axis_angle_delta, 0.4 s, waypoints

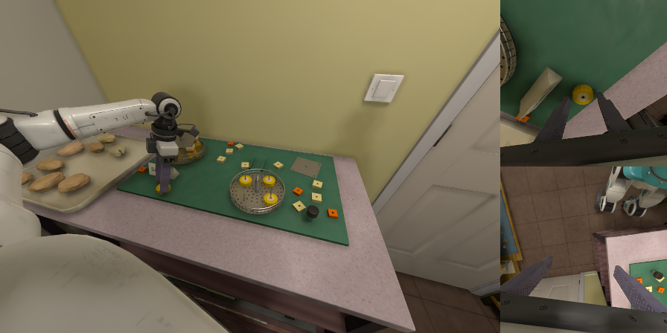R 400 -300 263, 0 0 -100, 0 100 0, 128. L 330 512 31, -32 13 -94, -39 -92 0, 56. Base. Head 32 39. Camera 143 45 432, 66 41 -63, 52 -85 0

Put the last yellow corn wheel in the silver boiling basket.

right position: 0.0 0.0 0.0
left position: 0.0 0.0 -1.4; rotation: 0.06 -0.84 -0.54 0.2
base: 0.0 0.0 0.0
